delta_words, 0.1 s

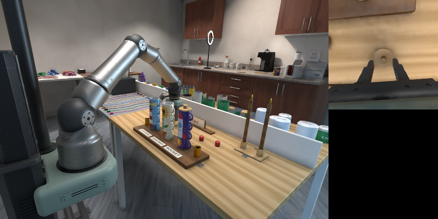R 63 405 1070, 0 100 0, -60 0 80, 44. Base. Camera 455, 0 31 95, 100 -1 0

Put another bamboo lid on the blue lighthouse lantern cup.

R down 17
